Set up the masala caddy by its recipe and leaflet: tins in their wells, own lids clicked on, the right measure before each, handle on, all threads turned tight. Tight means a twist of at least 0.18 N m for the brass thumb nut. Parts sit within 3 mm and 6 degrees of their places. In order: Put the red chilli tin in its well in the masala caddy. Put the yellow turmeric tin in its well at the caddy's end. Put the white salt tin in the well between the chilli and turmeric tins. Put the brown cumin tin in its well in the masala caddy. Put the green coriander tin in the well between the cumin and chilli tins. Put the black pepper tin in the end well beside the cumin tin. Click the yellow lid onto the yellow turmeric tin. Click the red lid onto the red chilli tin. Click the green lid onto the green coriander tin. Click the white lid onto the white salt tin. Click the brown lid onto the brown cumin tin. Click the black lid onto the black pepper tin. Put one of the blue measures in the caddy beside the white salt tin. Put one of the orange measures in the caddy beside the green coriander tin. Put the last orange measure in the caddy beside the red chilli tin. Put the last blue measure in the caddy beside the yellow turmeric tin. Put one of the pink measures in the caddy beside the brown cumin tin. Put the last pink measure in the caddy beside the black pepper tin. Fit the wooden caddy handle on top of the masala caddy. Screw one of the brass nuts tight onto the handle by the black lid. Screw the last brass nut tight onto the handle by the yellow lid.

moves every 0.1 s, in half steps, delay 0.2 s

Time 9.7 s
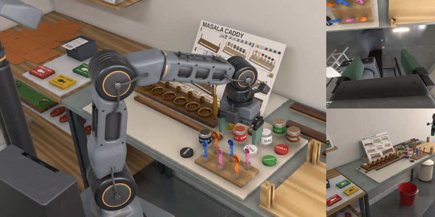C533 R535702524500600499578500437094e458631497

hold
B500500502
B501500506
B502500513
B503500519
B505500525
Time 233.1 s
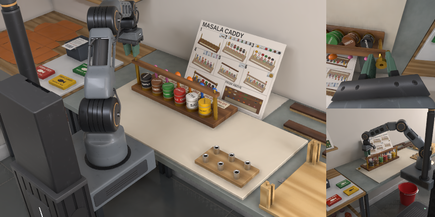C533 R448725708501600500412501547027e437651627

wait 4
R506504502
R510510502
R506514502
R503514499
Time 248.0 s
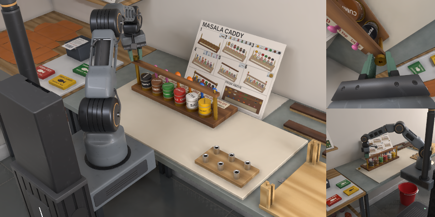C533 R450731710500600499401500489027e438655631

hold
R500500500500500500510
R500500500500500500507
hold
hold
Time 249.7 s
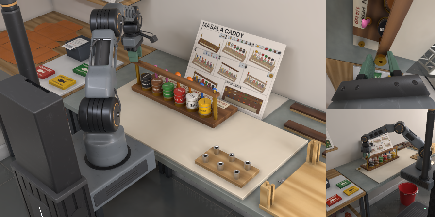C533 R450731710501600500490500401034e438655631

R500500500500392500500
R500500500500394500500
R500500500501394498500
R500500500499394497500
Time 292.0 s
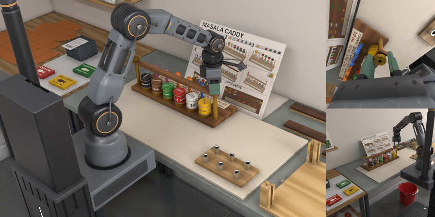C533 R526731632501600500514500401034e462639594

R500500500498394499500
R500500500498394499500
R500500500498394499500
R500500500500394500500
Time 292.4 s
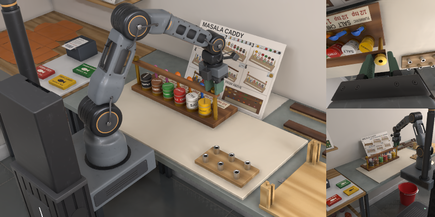C533 R526731632501600500583499444034e463640594

R500500500500394500500
R500500500498394499500
R500500500498394499500
R500500500498394499500
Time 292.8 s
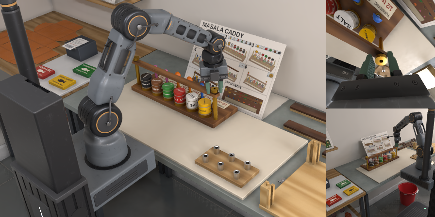C533 R526731632500600500595500532034e463640594

R500500500500392500500
R500500500500392500500
R501500498498394499500
R500500500498392499500
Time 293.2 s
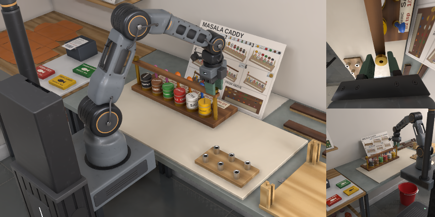C533 R526731632500600500550500586034e463640594

R500500500500394500500
R500500500500420500500
R500500500500462500500
R500498500500490500500
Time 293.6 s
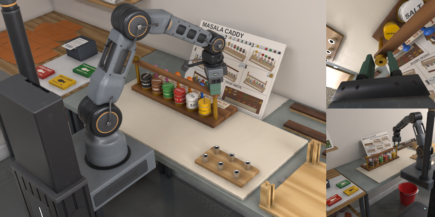C533 R526731632500600500478500598034e463640594

hold
R500500500
hold
hold
R500502500
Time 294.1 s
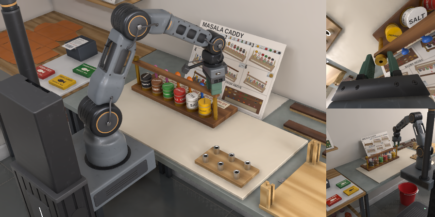C533 R526731632500600500474500597034e463640594

hold
R500502500
hold
hold
R500500500500500500466
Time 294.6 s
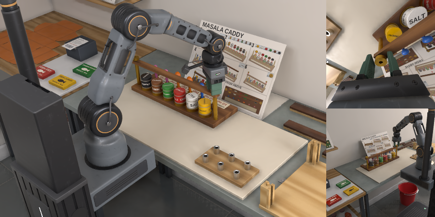C533 R526731632500600500474500597034e463640594

hold
hold
hold
hold
hold
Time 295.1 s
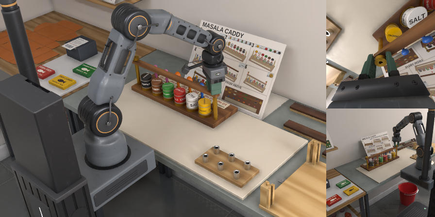C533 R526731632500600500474500597027e463640594

R500500500500508500500
R500500500500546500500
R500500500500586500500
R500500500500602500500
R500500500502606501500
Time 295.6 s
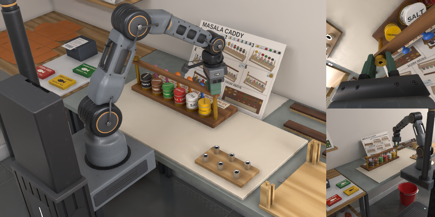C533 R526731632500600500499500600027e463640594

R500500500502606501500
R499500497502608501500
R499500497503606499500
R499500497501606498500
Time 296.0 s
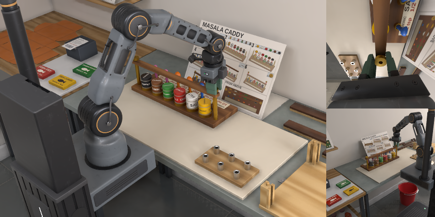C533 R526731633500600499572500570027e463640594

R499500497500606500500
R498500496502606501500
R497500498502606501500
R497500498502608501500
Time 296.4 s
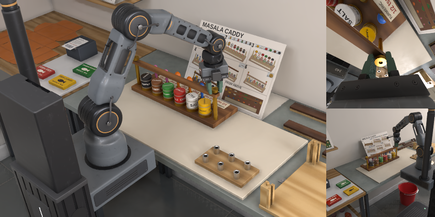C533 R526731633501600500599499485027e463640594

R497500498502606501500
R495500497502606501500
R495500497501606503500
R495500497501608503500
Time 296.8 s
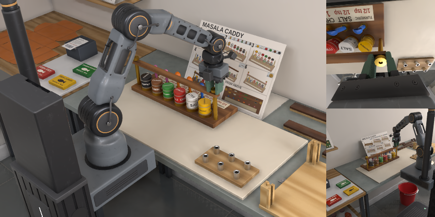C533 R526731633501600500565499424027e463640594

R494500498502608501500
R494500498502606501500
R496500499503606502500
R496500499503606502500
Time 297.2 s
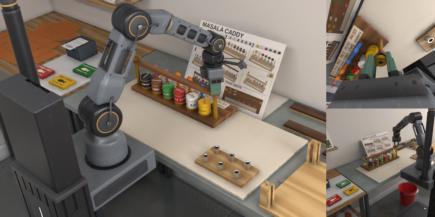C533 R526731632501600499478499403027e463640594

R496500499503606502500
R494500501503608499500
R496500502503608499500
R496500502503606499500
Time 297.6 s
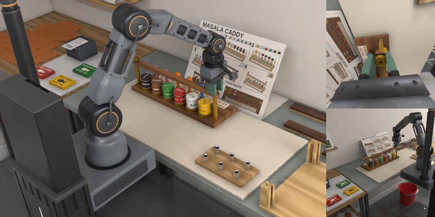C533 R526731632500600499419500442027e463640594

R496500502503606499500
R497500501503608499500
R497500501502606501500
R499500502502598501500
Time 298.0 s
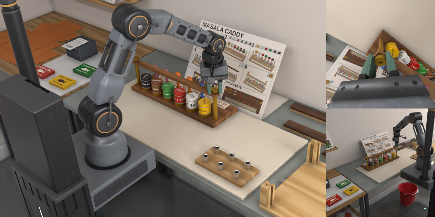C533 R526732632501600499405501530027e463640594

R499500502502560501500
R499500502502520501500
hold
hold
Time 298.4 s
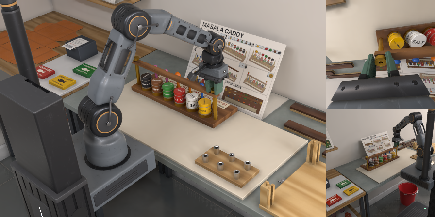C533 R526732632501600499428501570027e463640594

R499500502502500501510
R499500502502500501507
hold
hold
hold
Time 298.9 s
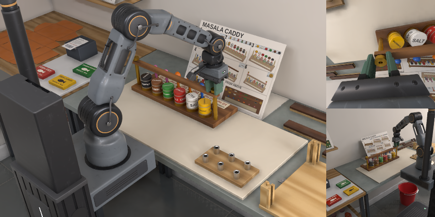C533 R526732632500600500429501570037e463640594

hold
R500498500500476500500
R500498500498432499500
R500500500498402499500
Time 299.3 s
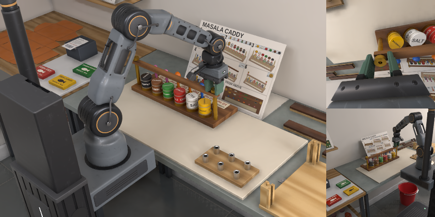C533 R526731632500600500424500565034e463640594

R500500500500396500500
R500500500500392500500
R500500500500392500500
R500500500498394499500
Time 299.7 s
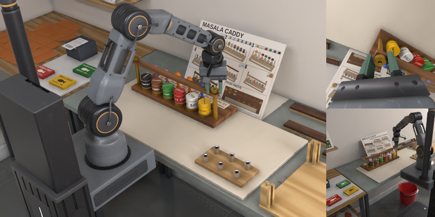C533 R526731632500600500402500482034e463640594

R501500498498392499500
R500500500500392500500
R500500500500394500500
R500500500498394499500
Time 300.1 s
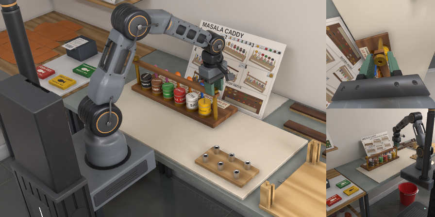C533 R526731632501600500446500416034e463640594

R500500500498392499500
R500500500500394500500
R500500500500394500500
R500500500498394499500
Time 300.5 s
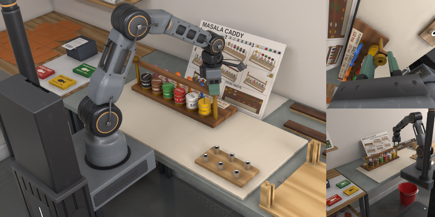C533 R526731632501600500525500403034e463640594

R500500500498392499500
R500500500498394499500
R500500500498394499500
R500500500498394499500
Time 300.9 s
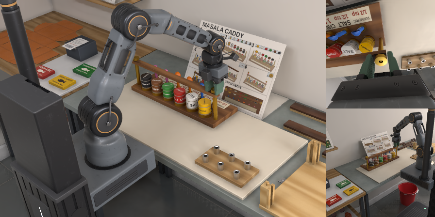C533 R526731632501600500583499445034e463640594

R500500500498394499500
R500500500498394499500
R500500500499392502500
R500500500499392502500
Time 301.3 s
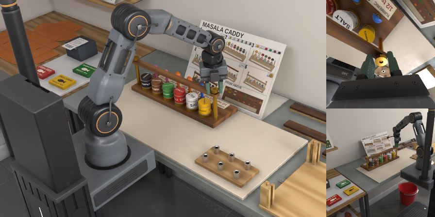C533 R526731632501600500597499522034e463640594

R500500500498394499500
R500500500499394497500
R500500500500392500500
R501500498500392500500
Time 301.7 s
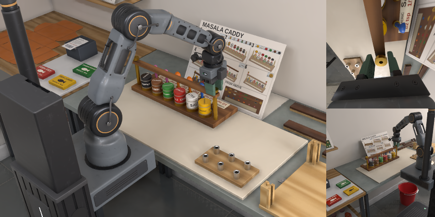C533 R526731632501600500550500587034e463640594

R500500500498394499500
R500500500498418499500
R500500500500460500500
hold
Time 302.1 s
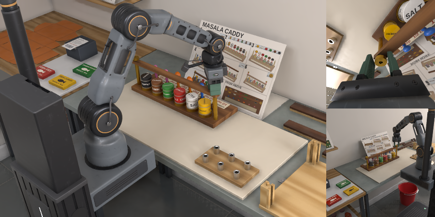C533 R526731632501600499477501597034e463640594

hold
hold
R500500500500500500466
hold
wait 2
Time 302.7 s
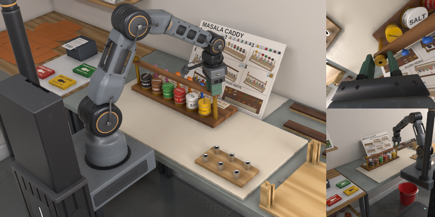C533 R526732632501600500473500596032e463640594

hold
hold
R500500500500526500500
R500500500500570500500
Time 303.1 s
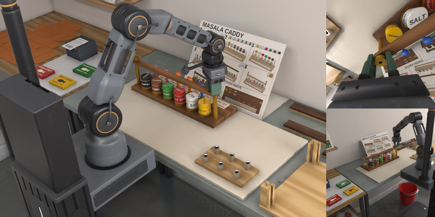C533 R526732632501600500473500596027e463640594

R500500500502596501500
R500500500502604501500
R500500500502608501500
R498500499502606501500
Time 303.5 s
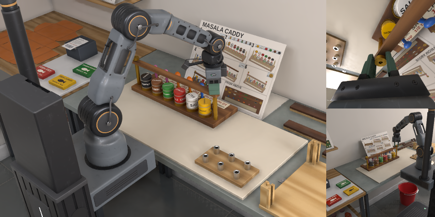C533 R526732632501600499527500596027e463640594

R498500499503606499500
R499500497503606499500
R499500497502608501500
R499500497502606501500
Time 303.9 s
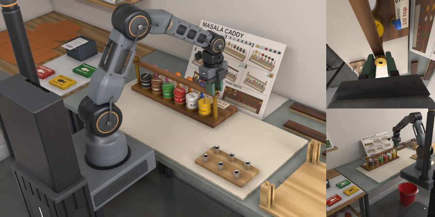C533 R526732633501600500593500536027e463640594

R497500498502606501500
R497500498502608501500
R497500498502608501500
R497500498502608501500
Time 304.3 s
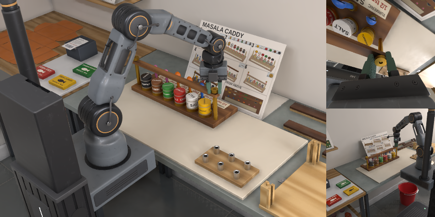C533 R526732633501600500590499456027e463640594

R497500498502608501500
R497500498502606501500
R496500499502606501500
R496500499503608502500
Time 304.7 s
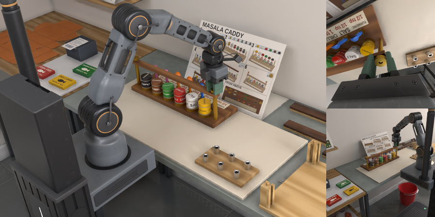C533 R526732632501600499529499404027e463640594

R496500499503608502500
R496500499503608502500
R496500499502608501500
R496500499502606501500
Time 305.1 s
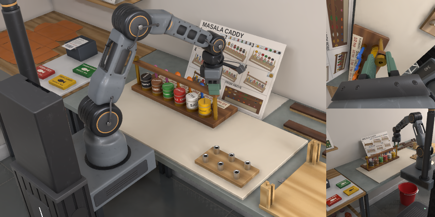C533 R526732632501600499449500414027e463640594

R496500502503606499500
R496500502503606499500
R496500502503606499500
R497500501503606499500
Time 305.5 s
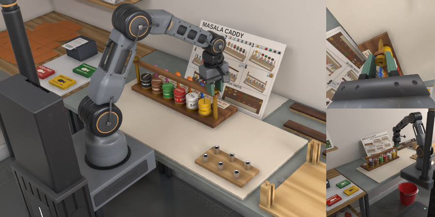C533 R526732632500600499405500469027e463640594

R497500501503608499500
R499500502503608499500
R499500502502582501500
R499500502502538501500
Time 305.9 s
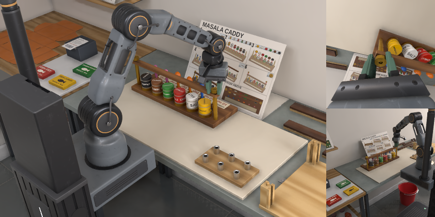C533 R526732632501600499413501549027e463640594

hold
hold
R499500502500500500510
R499500502500500500507
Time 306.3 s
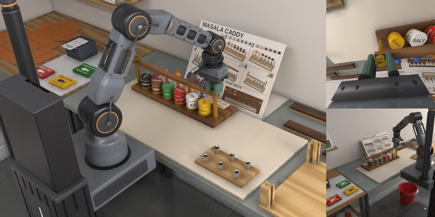C533 R526732632501600499429501571027e463640594

hold
hold
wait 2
R500500500500492500500
R500500500500454500500
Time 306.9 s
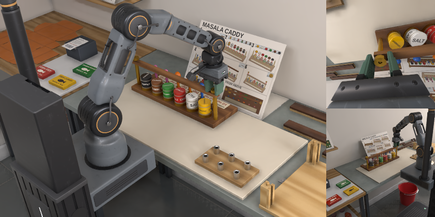C533 R526732632501600499429501571034e463640594

R500498500500414500500
R501498498500398500500
R501500498500396500500
R500500500498394499500
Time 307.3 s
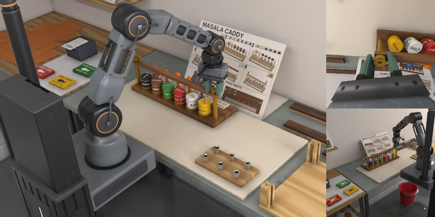C533 R526732632501600500406501533034e463640594

R500500500498394499500
R500500500500396500500
R500500500500394500500
R500500500498396499500
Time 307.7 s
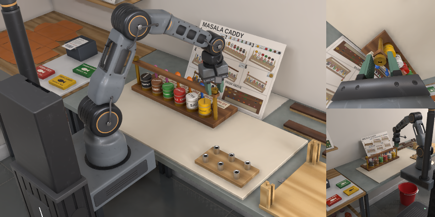C533 R526732632501600500411501454034e463640594

R500500500498394499500
R500500500500394500500
R500500500500396500500
R500500500498396499500
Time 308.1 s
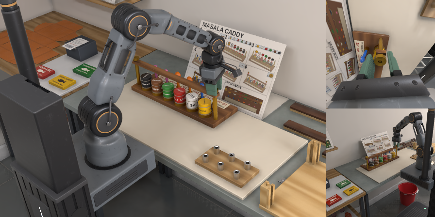C533 R526732632501600500483500401034e463640594

R500500500498396499500
R500500500498394499500
R500500500498394499500
R500500500498396499500
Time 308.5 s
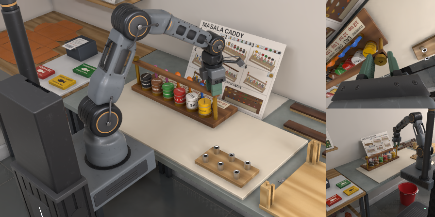C533 R526732632501600500551500414034e463640594

R500500500498402499500
R500500500499440502500
R500500500499480502500
R500500500500498500500
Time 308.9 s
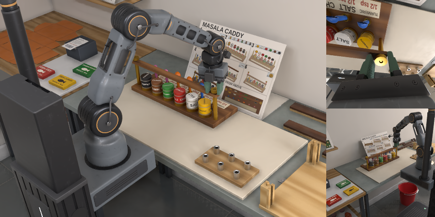C533 R526732632500600500596500473034e463640594

hold
R500500500500500500466
hold
hold
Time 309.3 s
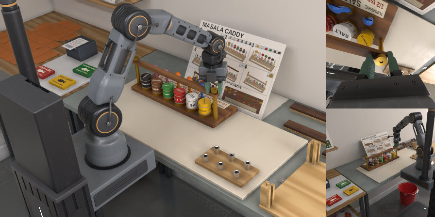C533 R526732632500600500597500475034e463640594

hold
hold
hold
R497500501500508500500
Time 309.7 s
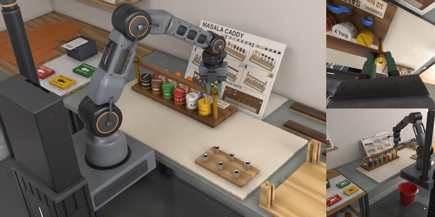C533 R526732632500600500597500475027e463640594

R497500501500542500500
R497500501500578500500
R497500501502594501500
R497500501502598501500
